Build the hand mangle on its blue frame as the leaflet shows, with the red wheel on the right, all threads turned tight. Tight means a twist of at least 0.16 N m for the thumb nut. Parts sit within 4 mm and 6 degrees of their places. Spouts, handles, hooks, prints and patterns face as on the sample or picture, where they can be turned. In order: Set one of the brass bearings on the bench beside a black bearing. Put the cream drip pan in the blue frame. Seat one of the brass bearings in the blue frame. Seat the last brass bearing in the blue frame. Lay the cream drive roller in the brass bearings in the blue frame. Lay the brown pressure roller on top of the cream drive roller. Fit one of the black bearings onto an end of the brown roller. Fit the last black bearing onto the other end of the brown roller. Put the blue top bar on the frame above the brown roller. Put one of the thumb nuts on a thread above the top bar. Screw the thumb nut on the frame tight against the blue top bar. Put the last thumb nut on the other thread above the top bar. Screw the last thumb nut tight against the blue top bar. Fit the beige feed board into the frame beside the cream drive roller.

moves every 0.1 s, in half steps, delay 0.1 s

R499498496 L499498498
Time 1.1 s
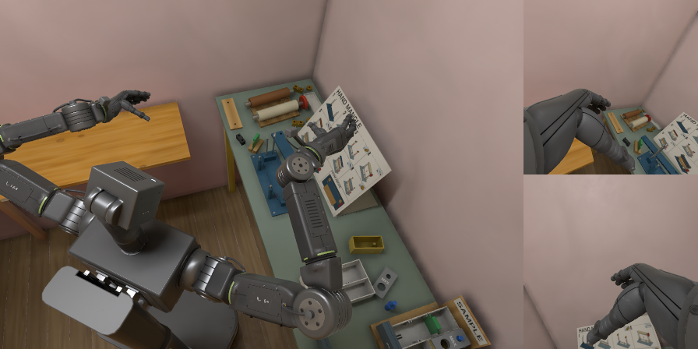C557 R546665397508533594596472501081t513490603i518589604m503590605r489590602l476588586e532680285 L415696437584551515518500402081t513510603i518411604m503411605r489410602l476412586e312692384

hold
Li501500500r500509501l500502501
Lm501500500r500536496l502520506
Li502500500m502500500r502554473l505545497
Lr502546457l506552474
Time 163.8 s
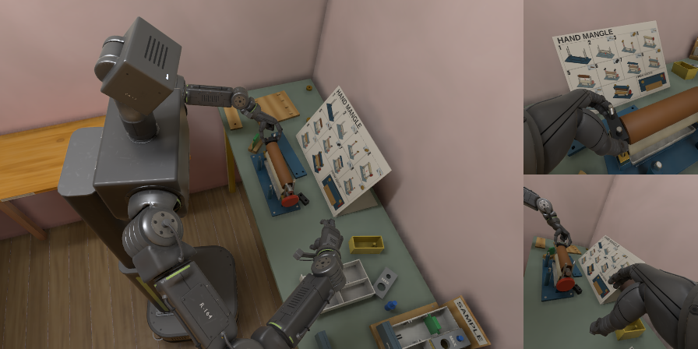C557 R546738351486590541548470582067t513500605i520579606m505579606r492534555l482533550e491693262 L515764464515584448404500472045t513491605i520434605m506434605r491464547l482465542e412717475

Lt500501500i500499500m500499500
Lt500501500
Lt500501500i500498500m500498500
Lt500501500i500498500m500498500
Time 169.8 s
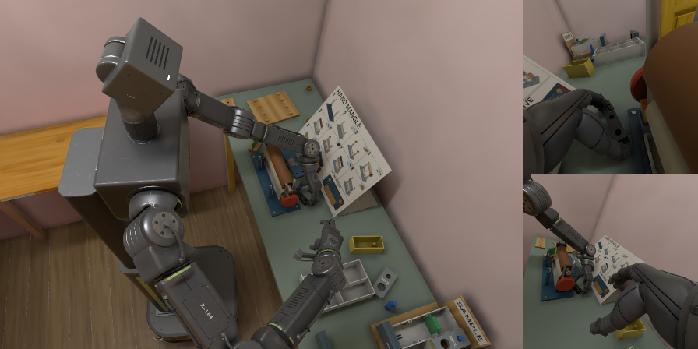C557 R546738351486590541548470582067t513500605i520579606m505579606r492534555l482533550e491693262 L548794415467591474438500578060t513497605i520425605m505424605r492466556l483467550e483722444

Lt500497500i500505500m500505500
Li500505500m500505500
Lt500497500i500505500m500505500
Li500505500m500505500
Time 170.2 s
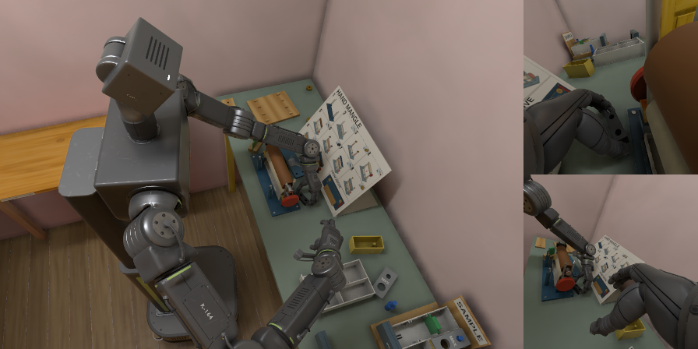C557 R546738351486590541548470582067t513500605i520579606m505579606r492534555l482533550e491693262 L548794415467591474438500578051t513494605i520431605m505431605r492466556l483467550e483722444

Lt500497500i500505500m500505500
Lt500502500i500501500m500501500
Lt500492499i500503499m500503499r500500499l500500499
Lt501481498i499507499m500507498r500500497l500500498
Lt502474496i499511498m500510497
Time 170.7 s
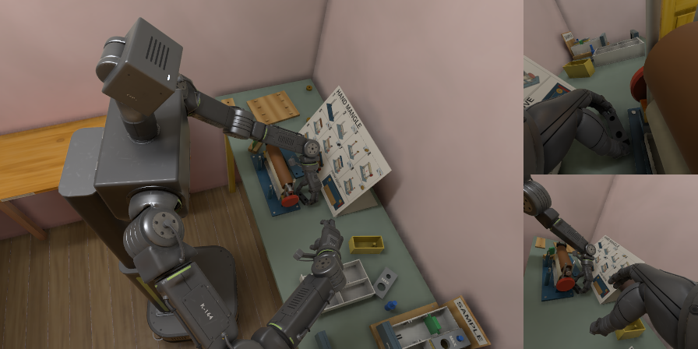C557 R546738351486590541548470582067t513500605i520579606m505579606r492534555l482533550e491693262 L548794415467591474438500578048t513494605i520434605m505434605r492466556l483467550e483722444

Lm500511497l500500498
Lt501475496i499514498m499514497r500500498l500500498
L496496501r500500498
Lr500500498l501500498
Lt502474495r500500498
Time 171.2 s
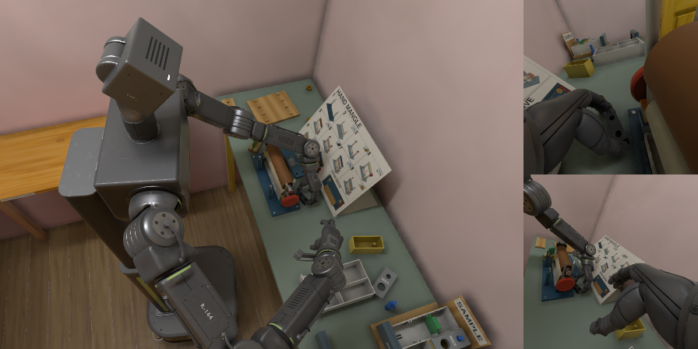C557 R546738351486590541548470582067t513500605i520579606m505579606r492534555l482533550e491693262 L548794415467591474438500578045t513492605i520435605m505435605r492467552l482467547e483722444

hold
L498498501r500500498l500500498
hold
hold
hold
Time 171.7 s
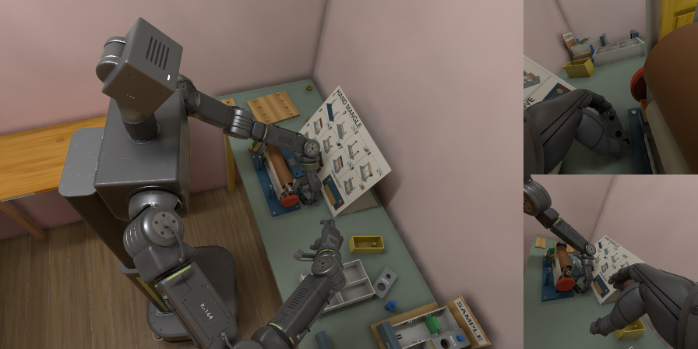C557 R546738351486590541548470582067t513500605i520579606m505579606r492534555l482533550e491693262 L548794415467591474438500578044t513492605i520435605m505435605r492467549l482467544e483722445

L496492501m500513496r500499499l500499499
L496484500
L496472501500498500500
L496458501500494500500
L496444501498488501500t501474495r500499499l500499500
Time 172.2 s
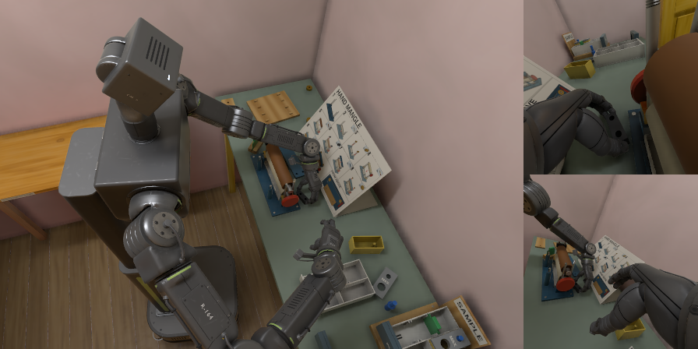C557 R547738351486590541548470582067t513500605i520579606m505579606r492534555l482533550e491693262 L548792415467591474438500578044t513492605i520435605m505435605r492466548l482466543e482722446

L494432502498482501500
L494422502498472501500
L494416500500464500500
L494414500499458498500r499499499
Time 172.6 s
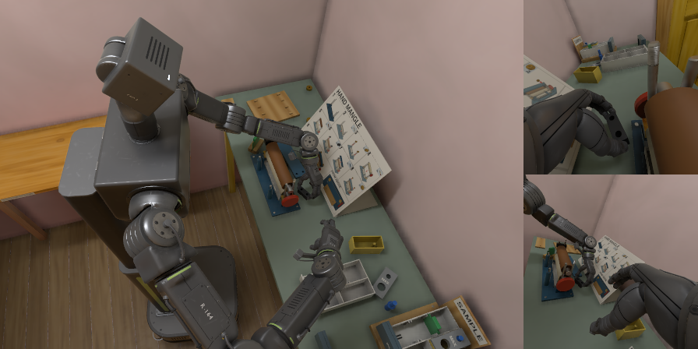C557 R546738351486590541548470582067t513500605i520579606m505579606r492534555l482533550e491693262 L548783415470591471431500572044t513492604i520435605m505435605r492465547l482465543e475724453

L494414500497454499500
L492414501497450499500
L494414500498450501500
L494414500498448501500
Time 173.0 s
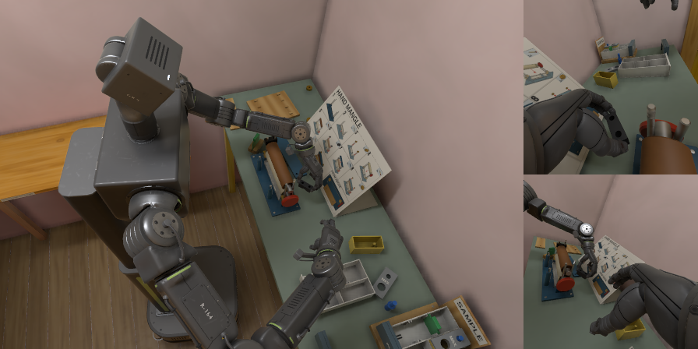C557 R546738351486590541548470582067t513500605i520579606m505579606r492534555l482533550e491693262 L547769415478591465415500553044t513492604i520435605m505435605r491464547l482465543e466725461

L494414500498448501500
L489416500497448499500
L484422498497450499500
L475432497498450501500
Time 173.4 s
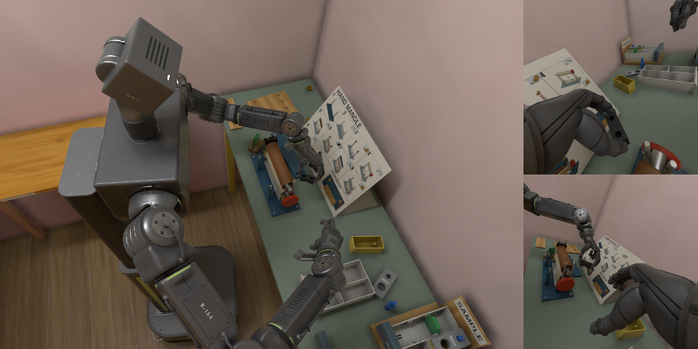C557 R546738351486590541548470582067t513500605i520579606m505579606r492534555l482533550e491693262 L547756415489591460404500527044t513492604i520435605m505435605r491464547l482465543e459726465

L466446494498450501500
L451462491500450500500
L442476488500450500500
L439490487500454500500
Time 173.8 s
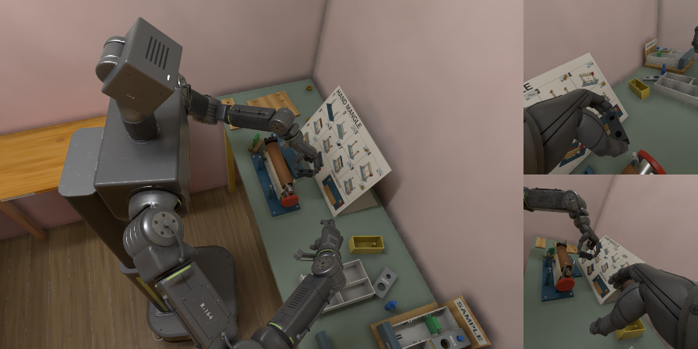C557 R546738351486590541548470582067t513500605i520579606m505579606r492534555l482533550e491693262 L543747414500591458400500500044t513492604i520435605m505435605r491464547l482465543e453728464

L441500486500460500500
L451506489500470500500
L460510492500478500500
L474512495
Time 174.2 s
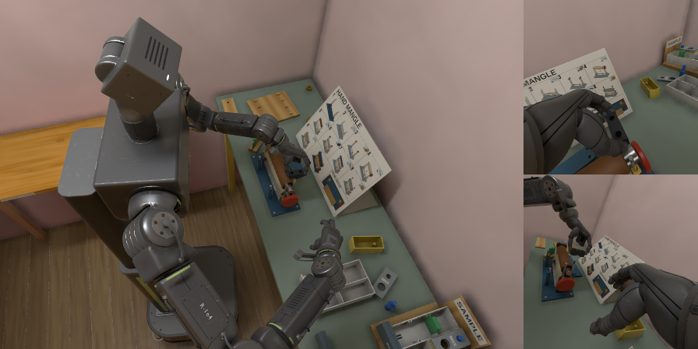C557 R546738351486590541548470582067t513500605i520579606m505579606r492534555l482533550e491693262 L534746412510591460403501477044t513492604i520435605m505435605r491464547l482465543e444732459

L486510497
L494508500500498500500
hold
hold
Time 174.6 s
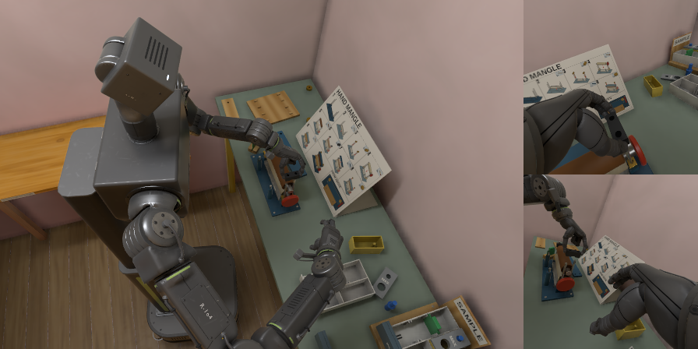C557 R546738351486590541548470582067t513500605i520579606m505579606r492534555l482533550e491693262 L531748412512591460404501472044t513492604i520435605m505435605r491464547l482465543e441734458

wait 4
L497500499
L497504499500498500500
L497508499
L497510499
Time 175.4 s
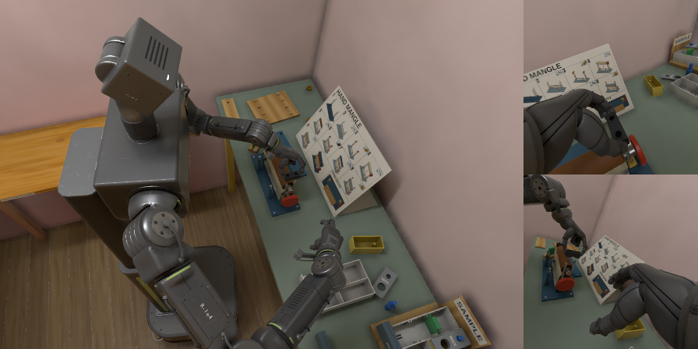C557 R546738351486590541548470582067t513500605i520579606m505579606r492534555l482533550e491693262 L531748412512591460404501471044t513492604i520435605m505435605r491464547l482465543e440734457

L497512499502498499500
L497512499
L497514499
L497514499
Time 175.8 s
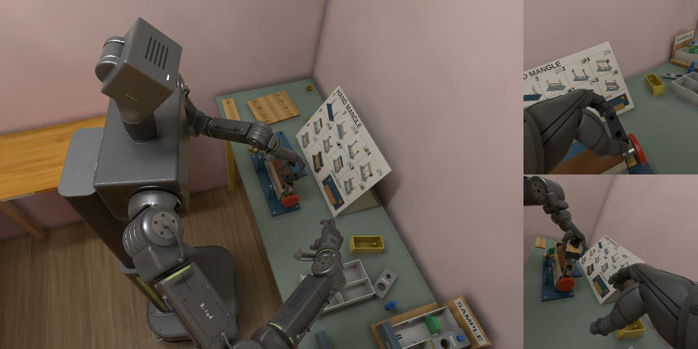C557 R546738351486590541548470582067t513500605i520579606m505579606r492534555l482533550e491693262 L531750411513591461405501470044t513492604i520435605m505435605r491464547l482465543e440734457

L497514499
L498514501
L498514501
L498514501
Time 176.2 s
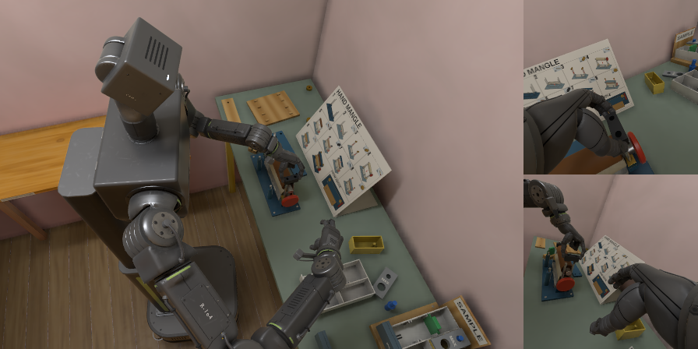C557 R546738351486590541548470582067t513500605i520579606m505579606r492534555l482533550e491693262 L531753411513591461405501470044t513492604i520435605m505435605r491464547l482465543e439735456

L496514501
L496514501
L498514501
L498514501
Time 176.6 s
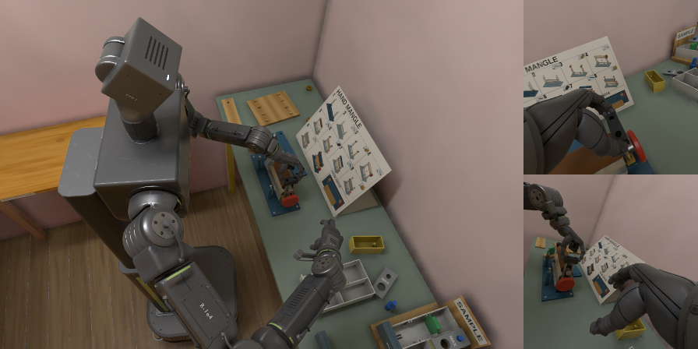C557 R546738351486590541548470582067t513500605i520579606m505579606r492534555l482533550e491693262 L531755411513591461405501470044t513492604i520435605m505435605r491464547l482465543e438735456

L498514501
L497514499
L497514499
L497514499
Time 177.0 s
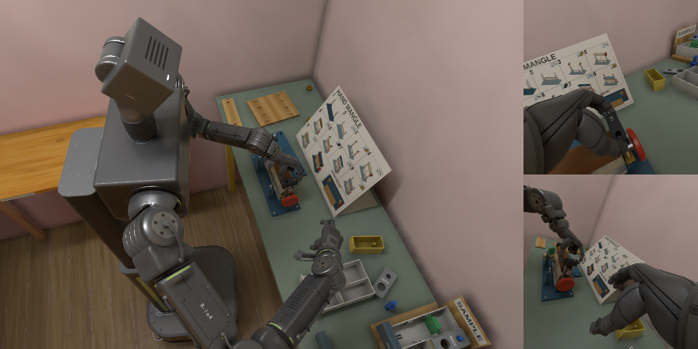C557 R546738351486590541548470582067t513500605i520579606m505579606r492534555l482533550e491693262 L531757411513591461405501470044t513492604i520435605m505435605r491464547l482465543e437735455

L497514499
L497514499
L497514499
L498514501
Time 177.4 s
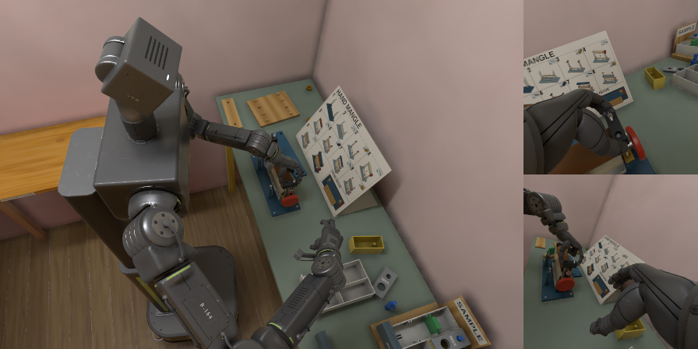C557 R546738351486590541548470582067t513500605i520579606m505579606r492534555l482533550e491693262 L531760411513591461405501470044t512492604i520435605m505435605r491464547l482465543e436735455

L498514501
L498514501
L498514501
L498514501
